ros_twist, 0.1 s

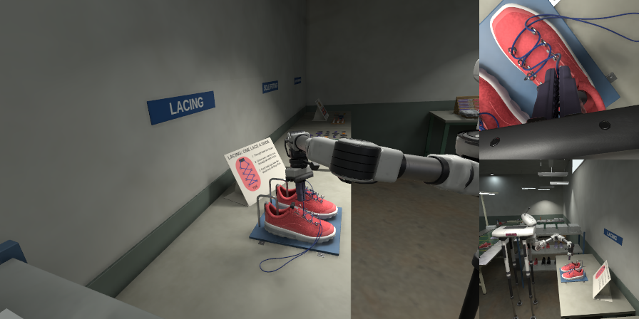R 706 -97 188, -10 17 -98, 45 89 11, 4. Base. Camera 564 745 639, 40 -86 -32, -92 -39 -9

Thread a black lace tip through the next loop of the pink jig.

twist: {linear: {x: 0.017, y: -0.025, z: -0.036}, angular: {x: 0.44, y: -0.05, z: -1.57}}
gripper: {position: 0.000}
cmd_vel: {linear: {x: 0.000, y: 0.000}, angular: {z: 0.00}}
